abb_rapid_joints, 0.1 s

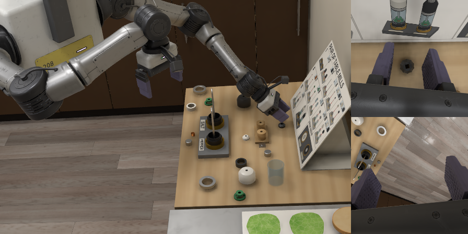R joints 94 8 -72 82 -88 108 -105, 524 34 1364, 0 0 -100, 0 -100 0, 94. L joints -3 61 -27 80 7 -33 -100, 428 635 897, 58 41 -71, 57 -82 -1, 43. Torso joints 539. Base. Camera 1549 -705 2127, -66 49 -57, 66 75 -11
T_ROB_R: MoveAbsJ [94.1,7.8,-72.5,81.8,-88.5,108.5,-105.2], vmax, fine, tool0;
T_ROB_R: g_MoveTo 94.0;
T_ROB_L: MoveAbsJ [-3.1,61.4,-27.3,79.7,7.3,-32.8,-100.3], vmax, fine, tool0;
T_ROB_L: g_MoveTo 43.3;
Set_torso [539.0];
Set_base [0.0,0.0,0.0];

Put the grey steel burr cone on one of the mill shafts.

T_ROB_L: MoveAbsJ [-3.2,61.6,-27.8,79.4,7.3,-31.2,-100.8], vmax, fine, tool0;
Set_base [0.0,-0.1,0.0];
